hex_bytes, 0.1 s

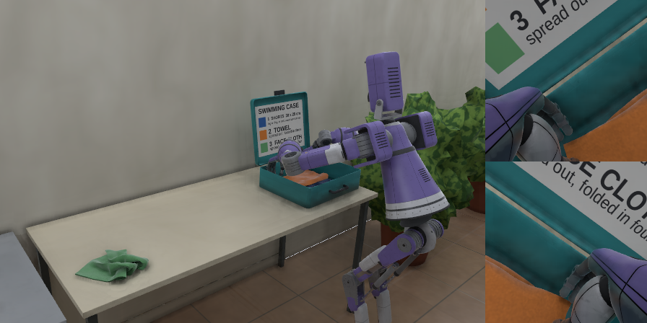R 399 848 2343, 0 100 0, -63 0 77, 31, tips 15 24 124, 21 70 126, 4 70 125, -12 70 122. L 213 847 2185, 0 100 0, 64 0 -77, 32, tips 15 -24 124, 21 -70 125, 4 -71 125, -13 -71 121. Base. Camera 922, 1 33 94, 100 -3 0

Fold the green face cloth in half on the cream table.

7FE7F779D800800800A187FF7F47FF8018137FF8008008007FF81580180480C799800800800A1D8008008008007F48008008008008007F4800800800800
